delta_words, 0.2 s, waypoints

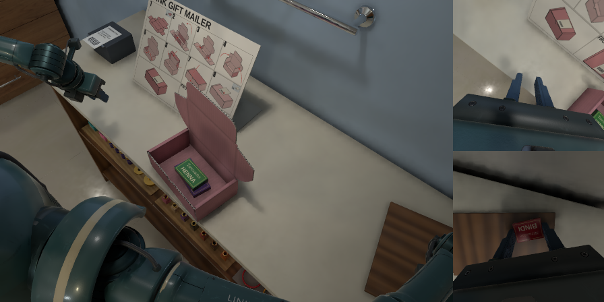R 433 745 170, 23 97 -7, -29 0 -96, 54. L -355 638 660, 13 90 42, 95 0 -30, 26. Base. Camera 771, 0 80 59, 100 0 0

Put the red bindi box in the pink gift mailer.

R right 0 close 6 B500500500
